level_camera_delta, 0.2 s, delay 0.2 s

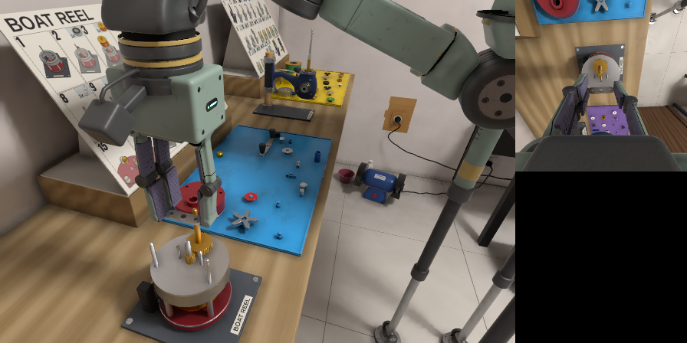R -76 214 261, 0 100 0, 93 0 -37, 42. Camera 387, 1 55 84, 100 -1 0

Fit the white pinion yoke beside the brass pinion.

R499506501500499500491
